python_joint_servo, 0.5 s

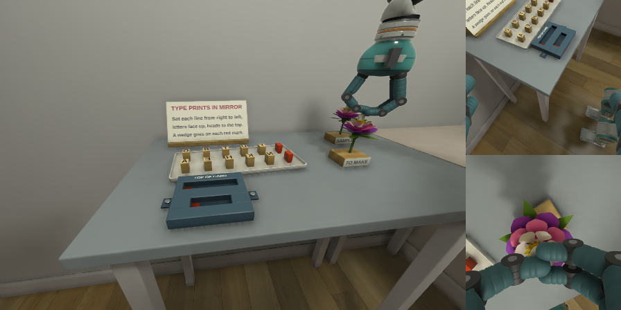R joints 68 87 -49 93 -87 88 -26, 477 -437 120, 2 1 -100, -66 -75 -1, 0, tips 0 -3 124, 12 2 128, -12 2 128. L joints 21 69 24 131 -71 81 -115, 360 235 241, 28 -69 -67, -95 -32 -7, 126, tips 0 75 145, 12 -74 147, -12 -74 147. Torso joints 454. Base. Head -17 26. Camera 192 -26 210, 86 -26 -44, -29 -96 0
right.servo_j([1.181, 1.513, -0.862, 1.618, -1.512, 1.544, -0.447])
right.gripper.move(0.000)
right.move_thumb(0.000, -0.003, 0.124)
right.move_index(0.012, 0.002, 0.128)
right.move_middle(-0.012, 0.002, 0.128)
left.servo_j([0.364, 1.204, 0.422, 2.291, -1.232, 1.415, -2.001])
left.gripper.move(0.126)
left.move_thumb(0.000, 0.075, 0.145)
left.move_index(0.012, -0.074, 0.147)
left.move_middle(-0.012, -0.074, 0.147)
torso.move(0.454)
base.move(0.000, 0.000, 0.000)
head.move(-0.298, 0.453)

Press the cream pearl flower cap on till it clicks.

right.servo_j([1.174, 1.505, -0.868, 1.614, -1.516, 1.540, -0.448])
right.move_thumb(0.000, 0.003, 0.121)
right.move_index(0.012, -0.005, 0.124)
right.move_middle(-0.012, -0.004, 0.124)
left.servo_j([0.376, 1.211, 0.421, 2.291, -1.229, 1.413, -1.994])
torso.move(0.453)
